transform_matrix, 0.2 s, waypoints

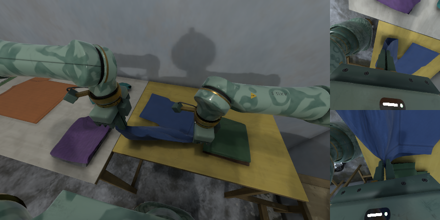R 396 -52 869, -1 0 -100, 100 3 -1, 7. L 359 197 934, 0 0 -100, 100 3 0, 2. Base. Camera 186 17 1263, 62 14 -77, 21 -98 0
right matrix: -0.027 1.000 -0.007 0.396 1.000 0.027 0.000 -0.052 0.001 -0.007 -1.000 0.869; gripper: 0.007
left matrix: -0.028 1.000 -0.002 0.359 1.000 0.028 0.003 0.197 0.003 -0.002 -1.000 0.934; gripper: 0.002
base: 0.000 0.000 0.000

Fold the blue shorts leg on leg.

right matrix: -0.019 1.000 -0.008 0.402 1.000 0.019 0.000 -0.053 0.000 -0.008 -1.000 0.872; gripper: 0.008
left matrix: -0.025 1.000 -0.003 0.371 1.000 0.025 0.007 0.197 0.007 -0.003 -1.000 0.939; gripper: 0.001
